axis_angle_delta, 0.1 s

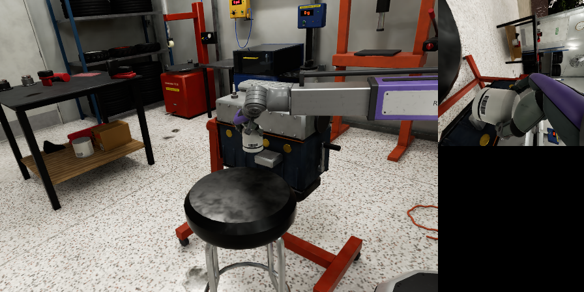R 515 -569 898, -56 -31 -77, 49 -87 -1, 67, tips 16 6 123, 24 87 123, 6 89 123, -8 29 64, -17 31 56. Camera 941 360 1300, -28 -87 -40, -94 34 -9

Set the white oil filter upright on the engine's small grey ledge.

position: -3.3 -4.4 -0.4; rotation: -0.18 -0.01 0.98 2.5; gripper: 5.1; thumb: 0.1 3.7 -0.9; index: -0.2 -2.1 -0.1; middle: 0.0 -1.8 -0.3; ring: 0.0 -0.1 -0.1; little: 0.0 0.0 0.1
